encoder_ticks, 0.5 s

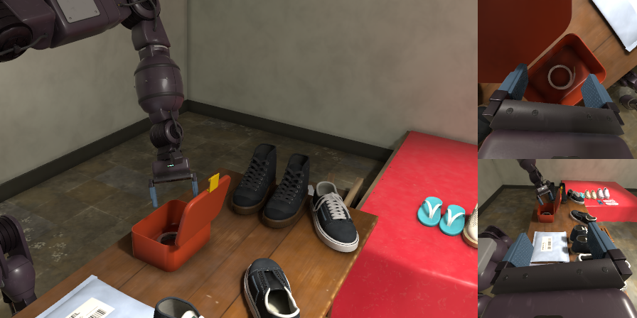R joints 37 44 -2 128 106 -59 114, 559 -123 852, 5 99 -15, 98 -1 22, 94. L joints 7 98 -27 113 4 1 -132, 503 455 622, 43 -38 -82, -77 -63 -11, 94. Torso joints 72. Camera 1131 -380 1262, -42 79 -44, 87 49 5
2474,2543,2024,3510,3251,1377,3347,94,2129,3168,1740,3335,2099,2065,543,94,72

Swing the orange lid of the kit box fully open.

2474,2543,2025,3510,3252,1377,3347,94,2530,3208,1298,3323,1918,2112,629,94,72
